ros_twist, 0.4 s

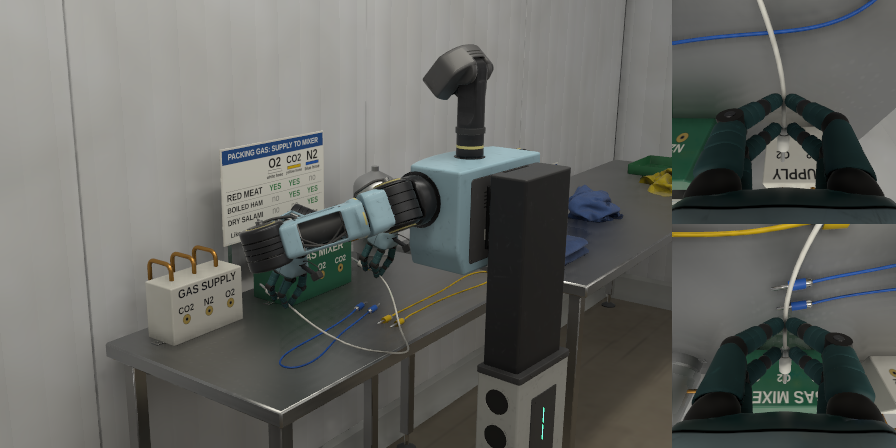R 435 -124 115, 33 2 -94, -7 100 0, 1, tips 19 -7 132, 19 9 131, -19 13 130, -19 -10 130. L 451 202 114, 32 3 -95, -7 100 0, 1, tips 18 8 131, 19 -9 132, -19 -10 131, -19 11 130. Base. Camera -994 1553 829, 66 -71 -26, -73 -68 -1

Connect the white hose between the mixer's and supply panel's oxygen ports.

right_twist: {linear: {x: 0.042, y: 0.001, z: -0.025}, angular: {x: 0.00, y: 0.17, z: 0.00}}
right_gripper: {position: 0.000}
right_thumb: {thumb_x: 0.000, thumb_y: 0.000, thumb_z: 0.000}
right_index: {index_x: 0.000, index_y: 0.000, index_z: 0.000}
right_middle: {middle_x: 0.000, middle_y: 0.000, middle_z: 0.000}
right_ring: {ring_x: 0.000, ring_y: 0.000, ring_z: 0.000}
left_twist: {linear: {x: 0.043, y: 0.001, z: -0.025}, angular: {x: -0.01, y: 0.15, z: 0.02}}
left_gripper: {position: 0.000}
left_thumb: {thumb_x: 0.000, thumb_y: 0.000, thumb_z: 0.000}
left_index: {index_x: 0.000, index_y: 0.000, index_z: 0.000}
left_middle: {middle_x: 0.000, middle_y: 0.000, middle_z: 0.000}
left_ring: {ring_x: 0.000, ring_y: 0.000, ring_z: 0.000}
cmd_vel: {linear: {x: 0.000, y: 0.000}, angular: {z: 0.000}}
